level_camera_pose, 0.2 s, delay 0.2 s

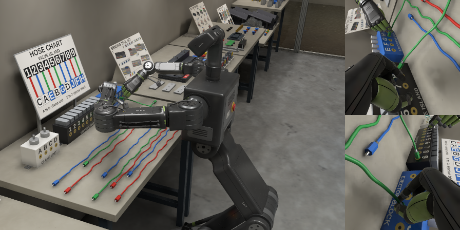R -226 905 2104, -53 83 18, -36 -3 -93, 0, tips 15 35 124, 17 52 125, 6 45 63, -11 43 56, -22 42 51. L -299 855 1802, -48 86 17, -33 0 -94, 14, tips 15 -26 124, 15 -67 125, 7 -44 74, -10 -40 66, -21 -39 59. Base. Camera 1804, 2 43 90, 100 -5 0
R444726776447583518464497407000t500500500i500500500m500500500r500500500l500500500 L425714700452586517467500406014t500500500i500500500m500500500r500500500l500500500 B500500500

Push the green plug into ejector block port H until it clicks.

R444723776447583518463497407012t500492501i499515500m500498509r501498507l501497506 L421715683446584505489499401014i500501500m500500499
